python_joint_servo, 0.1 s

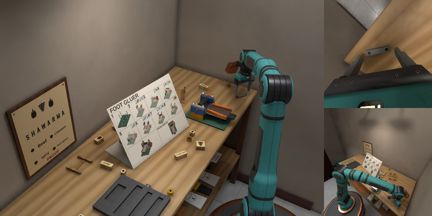R joints 62 11 97 0 72 -29, 394 -617 41, 0 0 -100, 54 84 0, 91. Base. Camera -43 1081 1110, 41 -70 -58, -86 -51 2
arm.servo_j([1.075, 0.199, 1.685, -0.002, 1.250, -0.500])
arm.gripper.move(0.091)
base.move(0.000, 0.000, 0.000)

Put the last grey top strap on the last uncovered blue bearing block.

arm.servo_j([1.075, 0.209, 1.714, -0.002, 1.213, -0.500])
arm.gripper.move(0.090)
